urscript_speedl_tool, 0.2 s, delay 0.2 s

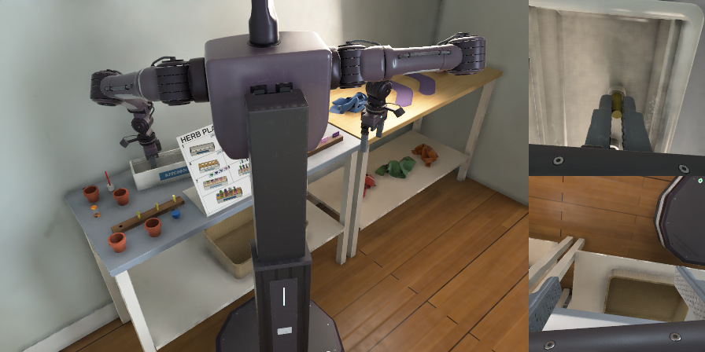R 352 787 1259, 0 100 0, -62 0 -79, 110. L -487 940 1362, 1 100 0, -40 1 92, 9. Base. Camera 985, -2 59 81, 100 4 0

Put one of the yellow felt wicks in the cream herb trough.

speedl(in_tool([0.000, 0.000, 0.000, 0.00, 0.00, 0.00]), a=5) # right
rq_move(0) # right
speedl(in_tool([0.003, 0.000, 0.004, 0.00, 0.00, 0.00]), a=5) # left
rq_move(204) # left
set_base([0.000, 0.000, 0.00])
